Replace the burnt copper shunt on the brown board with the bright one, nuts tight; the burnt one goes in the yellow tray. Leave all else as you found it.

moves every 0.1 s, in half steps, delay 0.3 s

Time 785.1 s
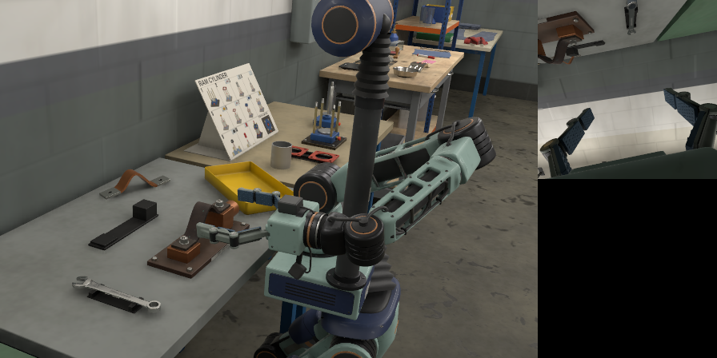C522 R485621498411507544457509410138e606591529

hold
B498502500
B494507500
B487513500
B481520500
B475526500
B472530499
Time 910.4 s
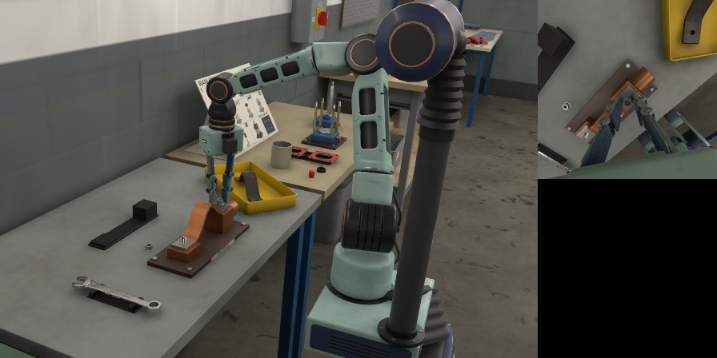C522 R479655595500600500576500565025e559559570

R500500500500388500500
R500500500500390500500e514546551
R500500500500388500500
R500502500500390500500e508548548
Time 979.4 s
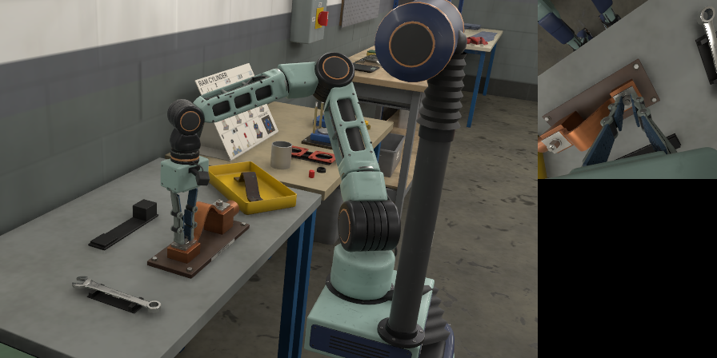C522 R462664556500600500436500423016e542574586

R500502500500590500500
R500502500499608498500e503462454
R500502500499610498500
R500502500499612498500
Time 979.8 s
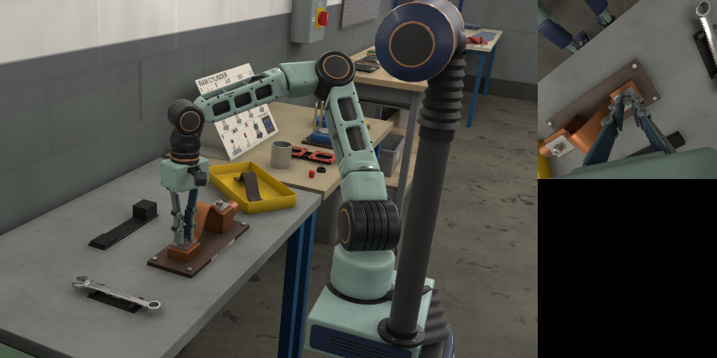C522 R462664556500600500426500433016e542572584

R500502500502610499500
R499502498501610497500e494470446
R499504498501612497500
R499504498501614497500
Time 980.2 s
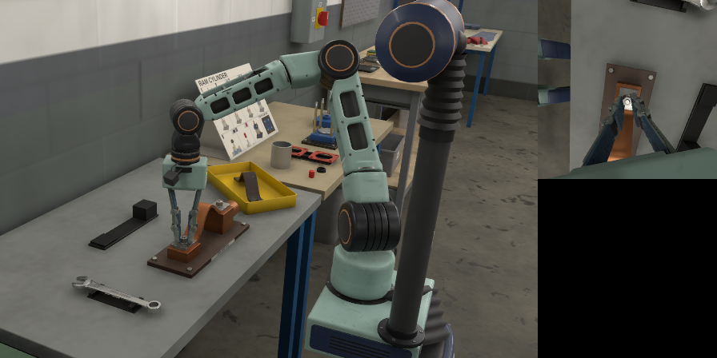C522 R462664556499600499402500520016e543561570

R497504499501612497500e492482458
R498504501501610497500
R498504501499610498500
R498504501500610500500
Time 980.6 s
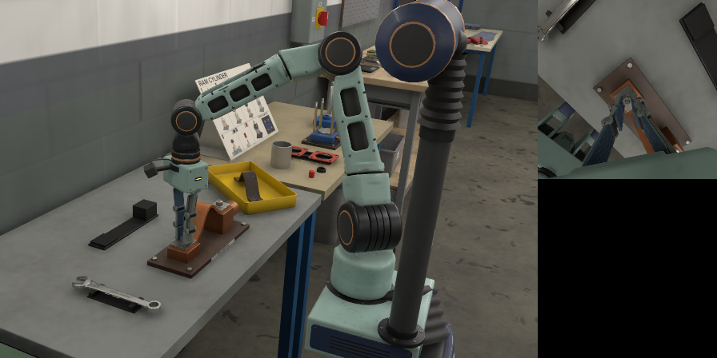C522 R462664556499600499441500581016e542557561

R498504501500612500500e494492474
R498504501499610498500
R498504501501612497500
R498504501501612497500
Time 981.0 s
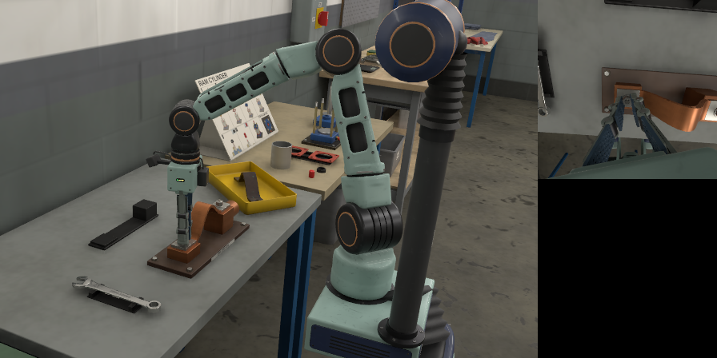C522 R462664556499600499529501596016e540554552

R498504501502612499500
R498504501502610499500e497498486
R498504501502604499500
R498504501500566500500
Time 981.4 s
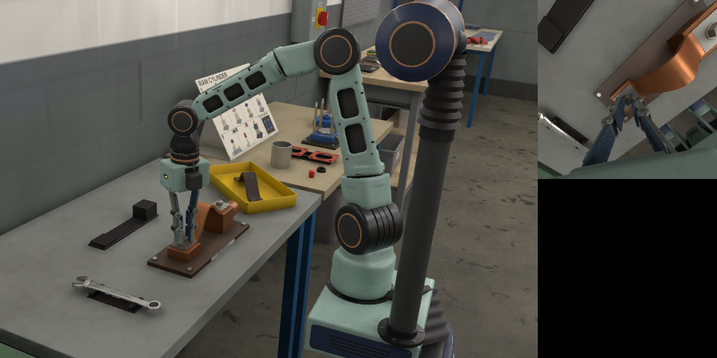C522 R462664556500600499586500551016e539553548

R500504500500522500514
R500504500500502500508
hold
hold
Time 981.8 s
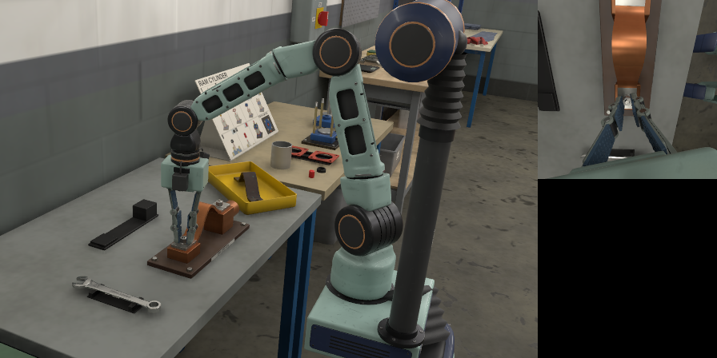C522 R462664556499600500598501482016e538552545

hold
hold
R500504500500452500500
R500504500500406500500
R501504502500388500500
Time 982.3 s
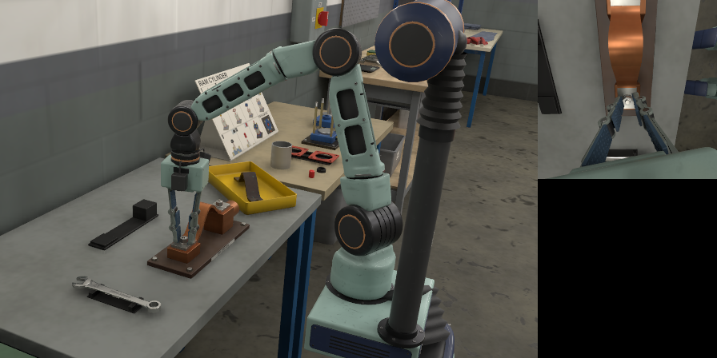C522 R462664556499600500598501482024e538552545

R501504502500386500500e504506526
R501504502500386500500
R499504503500384500500
R500502500501384502500
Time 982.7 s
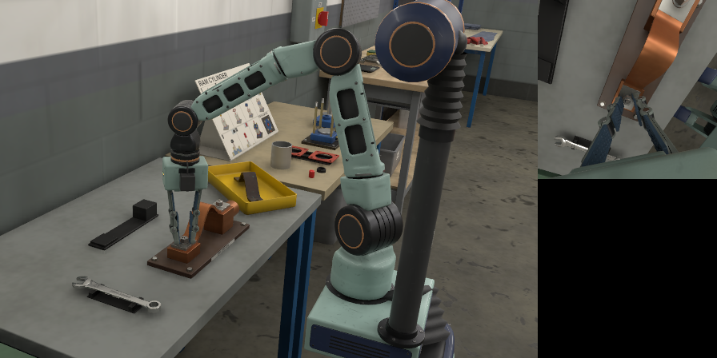C522 R462664556499600499594501535024e539552547

R500500500501386502500e507508529
R500500500500390500500
R498500501500388500500
R500500500500388500500e505514541
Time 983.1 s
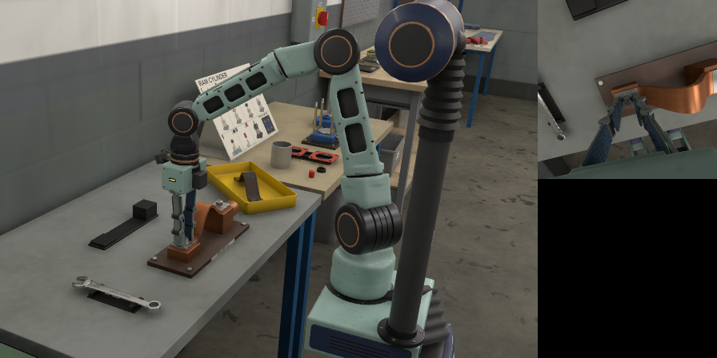C522 R462664556500600500535500594024e540554552

R502500499500390500500
R500500500498388501500
R500500500498390501500e505526552
R501500502501390502500
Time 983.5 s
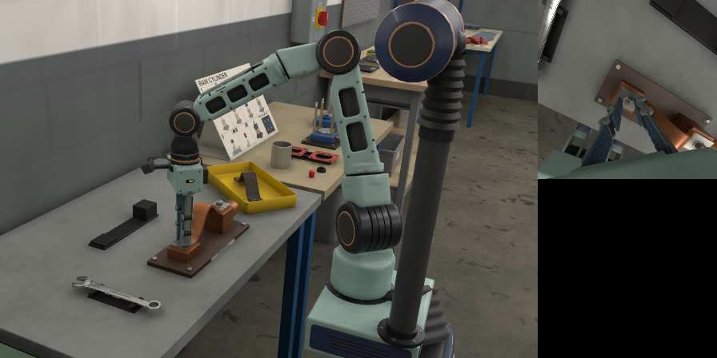C522 R462664556500600500444500583024e541557562

R500500500501388502500
R499500498500388500500e499538558
R498500501500388500500
R501500502500390500500
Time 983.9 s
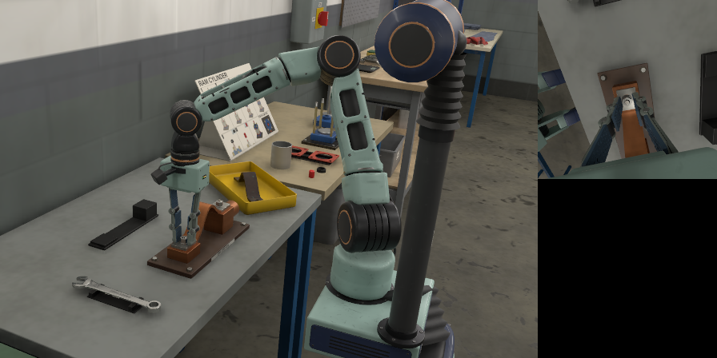C522 R462664557500600500403500525024e542561570

R500500500500396500500
R500502500500436500500
R500502500500478500500
hold
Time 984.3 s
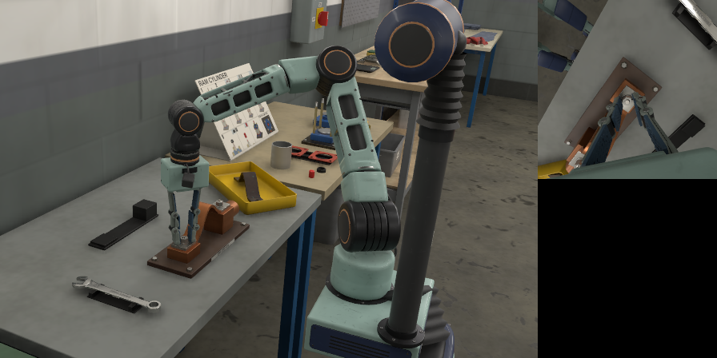C522 R462664556500600500417500445024e542570582

R500500500500500500485
hold
hold
hold
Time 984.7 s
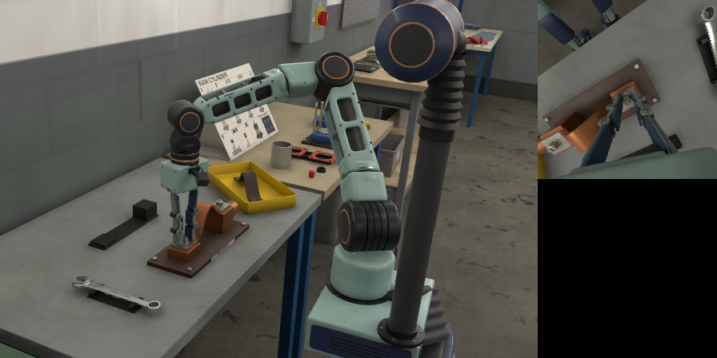C522 R462664556500600500436500423024e542573586

R500502500500508500500
R500502500500546500500e503486486
R500502500500588500500
R500502500500608500500
